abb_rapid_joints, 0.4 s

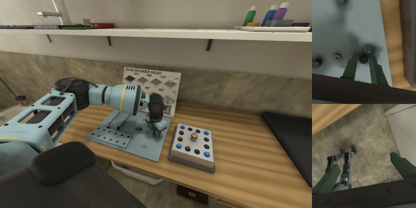R joints 29 115 17 123 -55 96 -143, 315 -387 316, 0 0 -100, 0 -100 0, 110. L joints 111 48 -104 102 87 -76 40, 492 254 31, 0 0 -100, -25 -97 0, 26. Torso joints 449. Base. Head 32 36. Camera 163 46 519, 69 43 -59, 53 -85 0
T_ROB_R: MoveAbsJ [29.5,114.9,16.9,123.3,-55.4,95.8,-142.9], vmax, fine, tool0;
T_ROB_R: g_MoveTo 110.0;
T_ROB_L: MoveAbsJ [111.1,47.6,-104.3,101.6,86.9,-75.9,40.0], vmax, fine, tool0;
T_ROB_L: g_MoveTo 26.5;
Set_torso [449.1];
Set_base [0.0,0.0,0.0];
Set_head [32.0,35.9];

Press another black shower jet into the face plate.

T_ROB_L: MoveAbsJ [111.1,47.6,-104.2,101.6,86.9,-76.0,40.0], vmax, fine, tool0;
T_ROB_L: g_MoveTo 0.5;
